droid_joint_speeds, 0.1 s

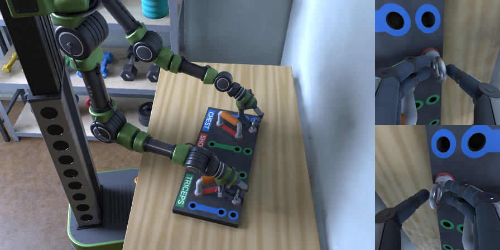R joints 31 -2 91 -160 30 -18, 539 -451 871, 37 -7 -93, -85 38 -36, 23, tips 0 -21 145, 12 19 147, -12 19 147. L joints -25 30 48 24 -17 157, 698 -97 871, 29 -23 -93, 80 -47 37, 22, tips 0 20 145, 12 -19 147, -12 -19 146. Torso joints 730. Base. Camera 244 -1266 2122, 10 69 -72, 99 -15 -1

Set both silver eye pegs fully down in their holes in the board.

[0.00, -0.04, 0.47, -0.18, 0.41, 0.22, 0.73, 0.000, -0.074, 0.001, 0.000, 0.079, 0.001, 0.000, 0.093, 0.001, 0.02, -0.13, 0.66, -0.34, -0.51, 0.37, 0.73, 0.000, 0.081, 0.000, 0.000, -0.089, 0.000, 0.000, -0.094, 0.001, 0.000, 0.000, 0.000, 0.00]
